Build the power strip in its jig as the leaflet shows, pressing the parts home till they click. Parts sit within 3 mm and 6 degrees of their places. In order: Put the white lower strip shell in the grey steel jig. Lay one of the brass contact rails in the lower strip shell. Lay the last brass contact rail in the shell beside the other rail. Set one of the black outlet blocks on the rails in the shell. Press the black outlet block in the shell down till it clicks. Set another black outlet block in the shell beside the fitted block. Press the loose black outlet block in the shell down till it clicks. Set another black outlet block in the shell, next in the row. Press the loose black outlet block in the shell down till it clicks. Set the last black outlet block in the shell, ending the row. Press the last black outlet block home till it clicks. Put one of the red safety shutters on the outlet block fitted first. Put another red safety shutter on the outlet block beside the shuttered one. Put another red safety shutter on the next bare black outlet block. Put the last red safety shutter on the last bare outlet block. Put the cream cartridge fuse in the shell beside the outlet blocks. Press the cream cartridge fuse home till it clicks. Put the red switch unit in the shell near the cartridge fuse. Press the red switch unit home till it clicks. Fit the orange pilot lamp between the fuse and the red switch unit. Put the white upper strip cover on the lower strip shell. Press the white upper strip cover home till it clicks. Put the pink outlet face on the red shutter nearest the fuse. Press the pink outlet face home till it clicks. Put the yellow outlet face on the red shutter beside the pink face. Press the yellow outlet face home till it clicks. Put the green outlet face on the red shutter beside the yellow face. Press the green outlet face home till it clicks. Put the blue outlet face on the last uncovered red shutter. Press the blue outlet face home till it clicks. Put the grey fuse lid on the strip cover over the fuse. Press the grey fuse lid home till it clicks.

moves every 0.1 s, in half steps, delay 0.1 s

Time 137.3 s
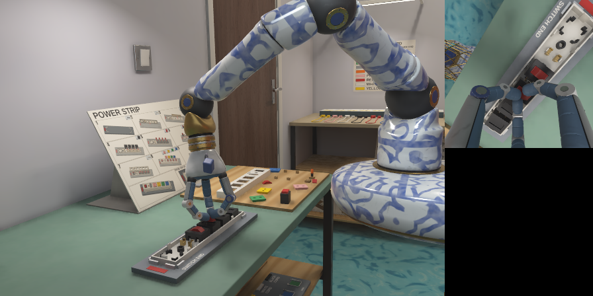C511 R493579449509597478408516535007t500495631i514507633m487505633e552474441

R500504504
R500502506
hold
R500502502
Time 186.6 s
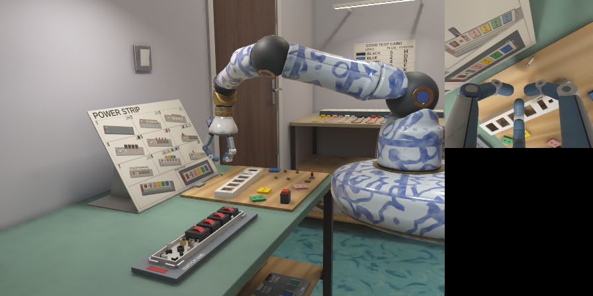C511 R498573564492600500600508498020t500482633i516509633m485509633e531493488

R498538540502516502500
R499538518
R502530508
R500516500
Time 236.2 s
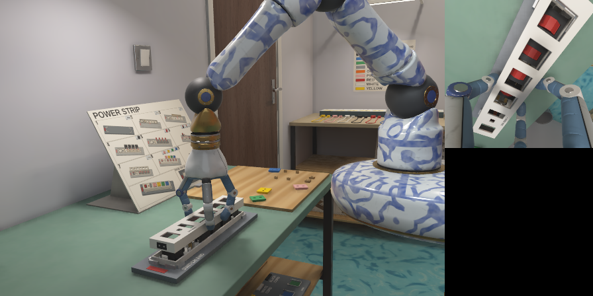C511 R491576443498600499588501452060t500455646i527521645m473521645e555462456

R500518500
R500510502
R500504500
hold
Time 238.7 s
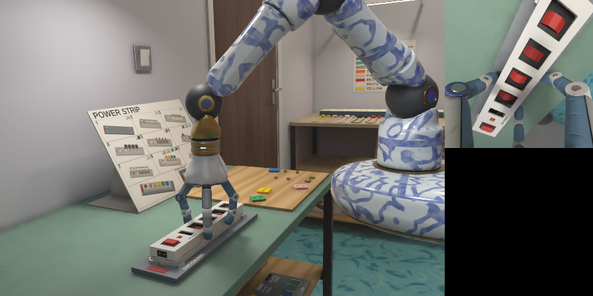C511 R491578443498600499588501453081t500451646i542524647m458524647e553463456

R500480500500500498500
hold
hold
hold
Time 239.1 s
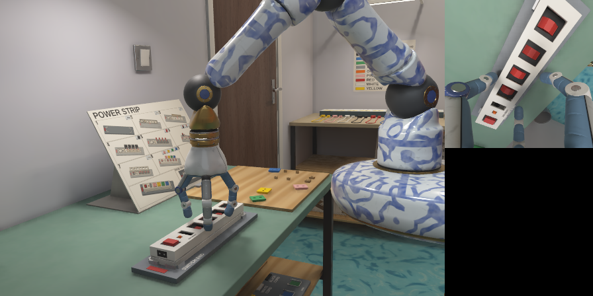C511 R491574443499600499588500453081t500451646i542524647m458524647e555462457

R500500500t500506499i495497498m505497498
Rt500511494i490494492m510495492
R498500500t500512491i490494490m510494490
Rt500512488i490494489m510494489
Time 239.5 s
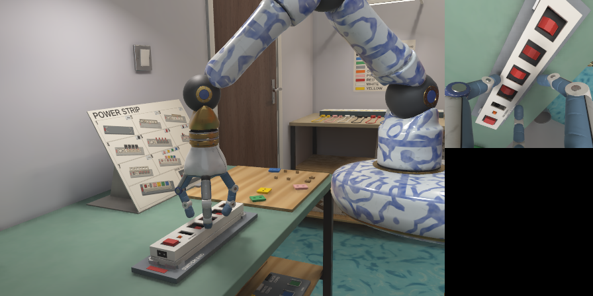C511 R491574443500600499588500453063t500460643i534520642m466520642e554462457

Rt500508496i497498499m504498499
Rt500497502i500500498m501500498
Rt500498500i499499497m502499497
Rt500500497i498499496
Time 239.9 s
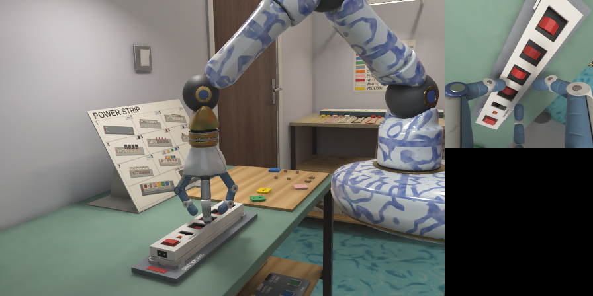C511 R491574443500600499588500453051t500466638i529517636m471517636e554462456

Rt500504496i499500500m499500500
Rt500505498i494497497m505497497
Rt500500499i499500499m500500499
Rt500501499i497498498m503498498
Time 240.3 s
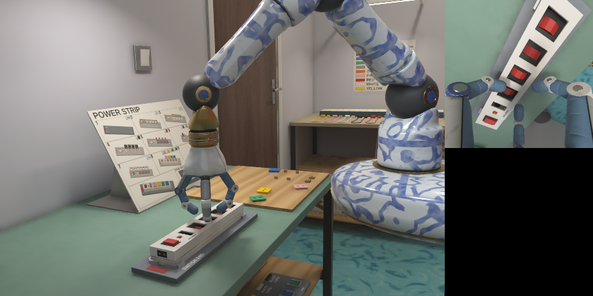C511 R491574443500600499588500453043t500470634i525515632m475515632e554462457

R498500500t500499500i502501501m498501501
R496500500t500500499i502501501
hold
R498498502
R498498502
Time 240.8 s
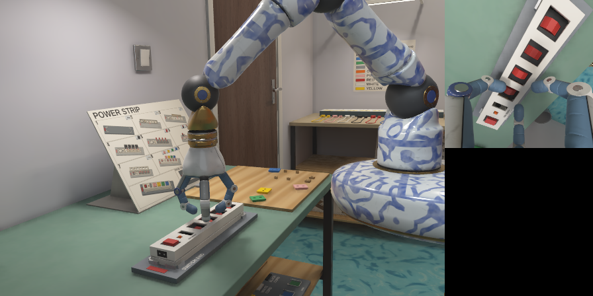C511 R490574443500600500588500453045t500469633i526515633m474515633e554462456

R496498500
R498506500
R500518500
R500526500
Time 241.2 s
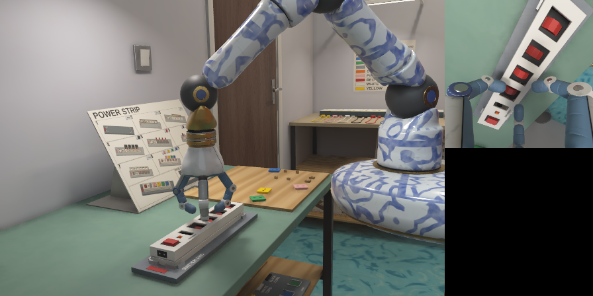C511 R490575443500600500588500453046t500469632i526515633m473515633e554463457

R500522500
R500518500
R502518500e497510490
R500524500
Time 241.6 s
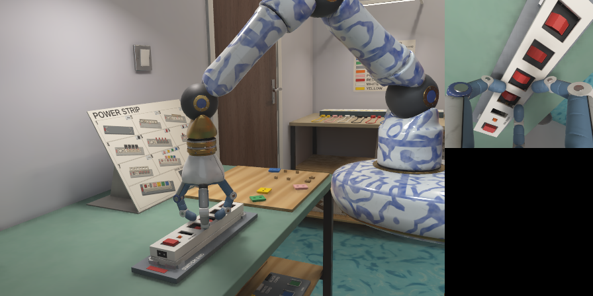C511 R490578443499600499588500453046t500469632i527515632m473515632e552465456

R500530500t500500501i500500501m500500501
R500530500t500502501i497498500m503498500
Rt500504500i493496499m506496499
R502522500t500505500i492495499m508495499
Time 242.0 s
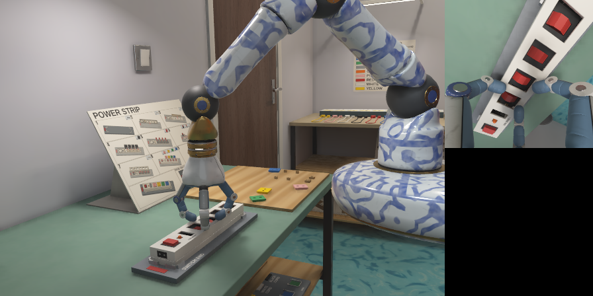C511 R490579443499600499588501453046t500469631i527516630m473516630e552465455

R502506500
R504492498i497498501m503498501
R504480498t500501502i501501502m499501502
R502466500t500499502i503501502m497502502
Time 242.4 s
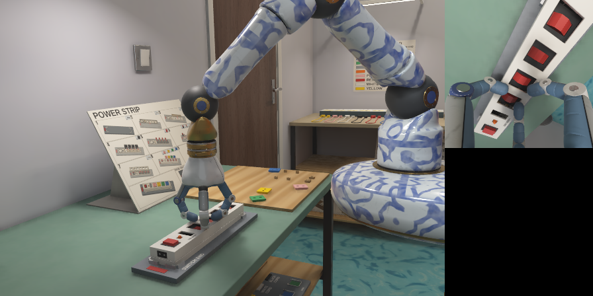C511 R490579443499600500588501453032t500474630i520511629m481511629e552465455

R500456500t500496502i505503503m495503503
R498456500t500494503i507504504m493504504
R500462500t500494502i507504503m493504503
R500476502
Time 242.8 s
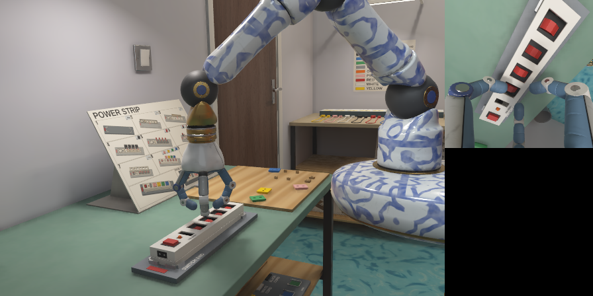C511 R490571443499600499588500453041t500470633i524514633m476514633e555461457

R500488500
hold
hold
hold
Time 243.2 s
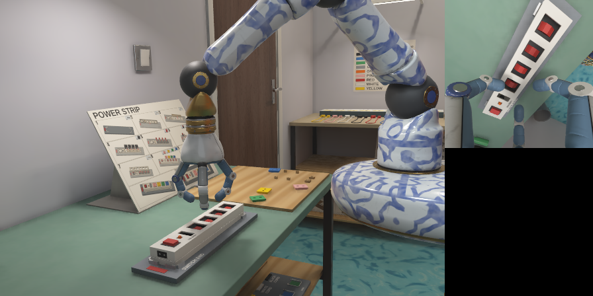C511 R490568443499600499588500453051t500466634i529517634m471517634e556460457

R509496513
R522492529
R541492553500508500500
R554496571500516498500e533464522
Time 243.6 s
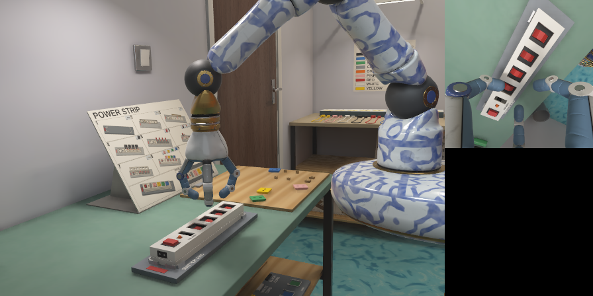C511 R493567447499600499588500453051t500466634i529517634m471517634e558458459

R563500580500526498500e537464524
R567502584502532498500e538466528
R567502586502536500500e538470532
R567500588500536498500e536472532
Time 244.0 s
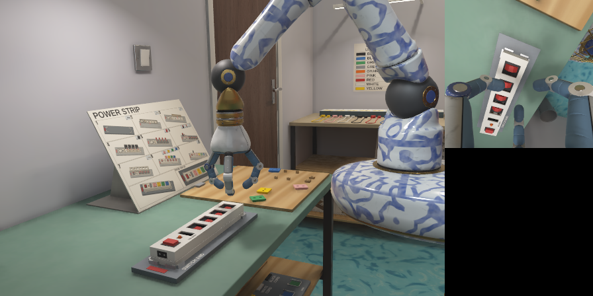C511 R506567464500600500577500436051t500466634i529517634m471517634e566450465

R567500586500536498500
R567502586502536498500
R569502586502536498500
R567502586500536498500
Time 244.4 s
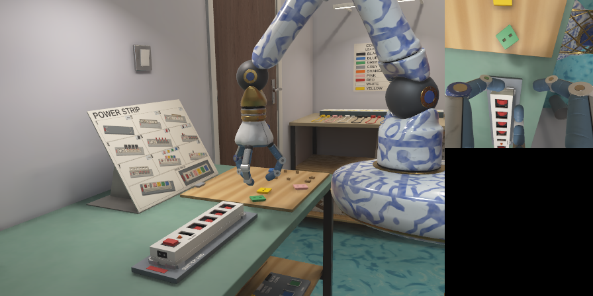C511 R521567483499600500557500418051t500466634i529517634m471517634e573445472

R567502586500536498500
R567502586502534498500
R567502586502534498500e521490523
R567502586502536498500e517492523
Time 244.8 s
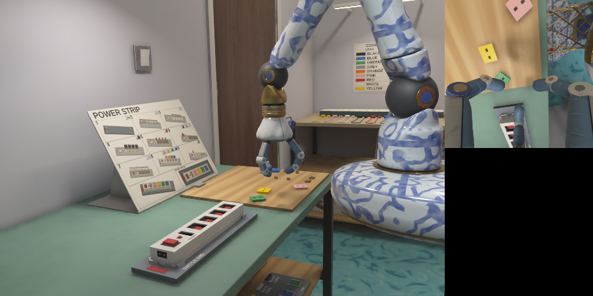C511 R535568501500600500534500406051t500466634i529517634m471517634e580441479

R567504586500536498500e512496527
R563508584500534500500e504500528
R557520578502530500500
R548534563502522498500
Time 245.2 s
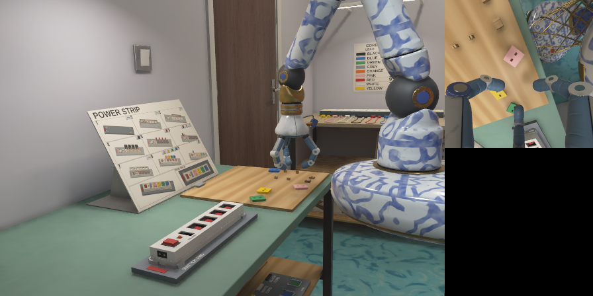C511 R549569519499600499509499400051t500466634i529517634m471517634e583440485

R532546542502512498500
R517548523
R507538508
R502528502
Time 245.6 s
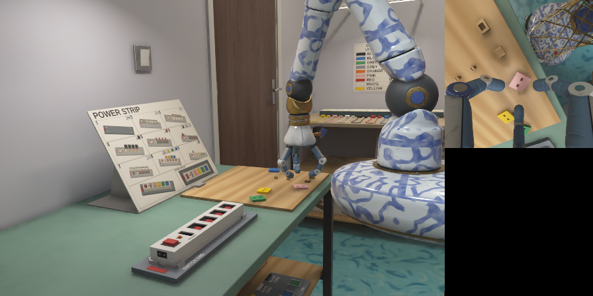C511 R555578527500600500501500400051t500466634i529517634m471517634e576444493

R500516500
hold
hold
hold
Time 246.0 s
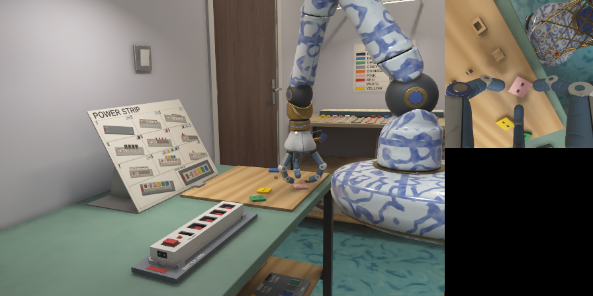C511 R555581527500600500501500400051t500466634i529517634m471517634e573446496

hold
R500506500
R500512500e495506516
R500516500e495506522
R500518500e495508522
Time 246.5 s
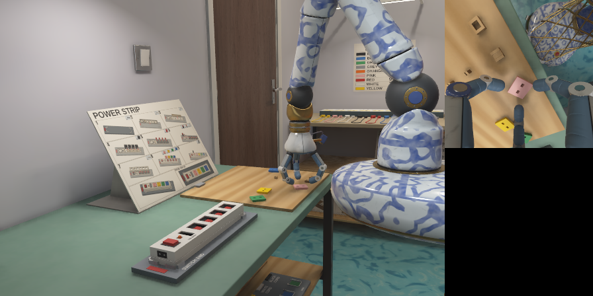C511 R555583527500600500501500400051t500466634i529517634m471517634e572446497

R500516500e495508518
R500512500e497506514
Re499502510
R500502500
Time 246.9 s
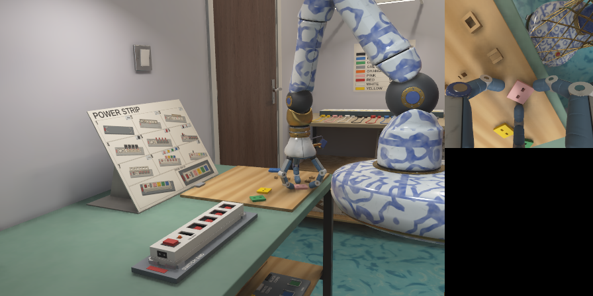C511 R555586527500600500501500400051t500466634i529517634m471517634e571448501

hold
Rt500504499i497499499m502498499
Rt500506499i495497499m504497499
Rt500505499
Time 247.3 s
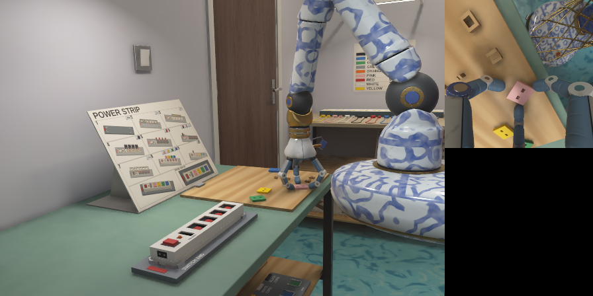C511 R555586527500600500501500400048t500469634i528516634m472516634e571448501

Rt500502499m503499499
Ri495497499m505497499
Ri499500499m501500499
Rt500506500
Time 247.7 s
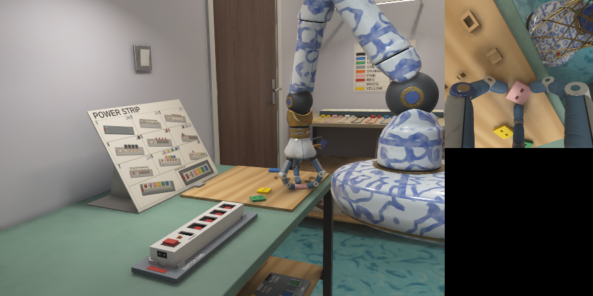C511 R555586527500600500501500400041t500472632i525513633m475514633e571448501

Rt500505500
hold
Rt500503500
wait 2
Rt500502500
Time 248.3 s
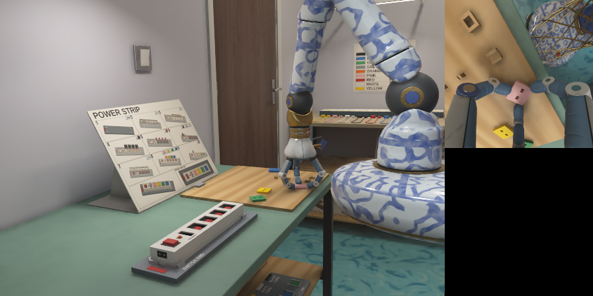C511 R555586527500600500501500400037t500479632i525514633m474514633e571448501

hold
Rt500497500
Rt500499499i496498498m504498498
Rt500501498i494497497m506497497
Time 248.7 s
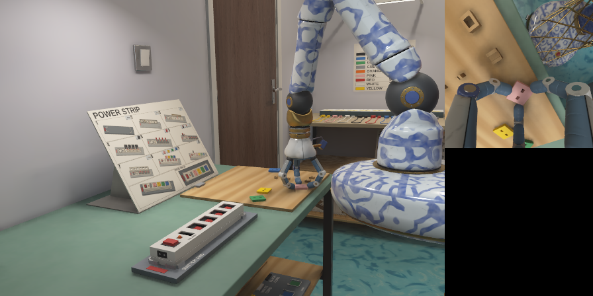C511 R555586527500600500501500400037t500478632i525514633m474515633e571448501

Ri494497497
R500498500t500502499i493497497m507497497
R500488500t500503499i492497497m508497497
R500474500
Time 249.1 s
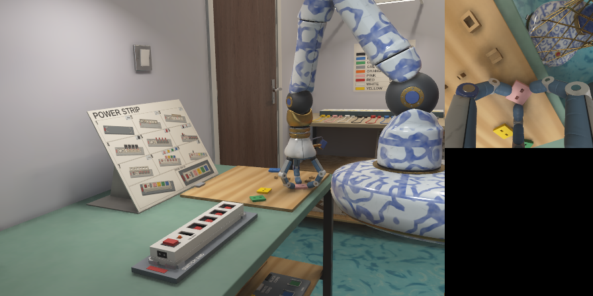C511 R555586527500600500501500400036t500479631i525513632m474513632e571448501

R500462500m508497496
R502454500i492497496
R500456500
R500466500
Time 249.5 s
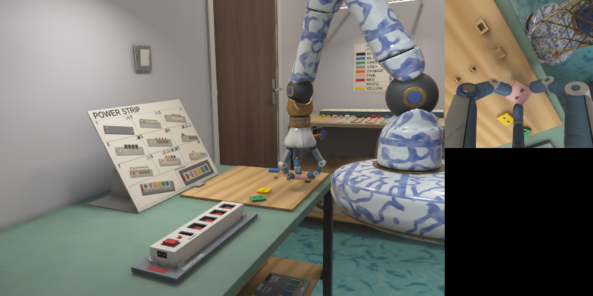C511 R555577527500600500501500400036t500479632i525513633m474513632e577444496

R500482500
hold
hold
hold
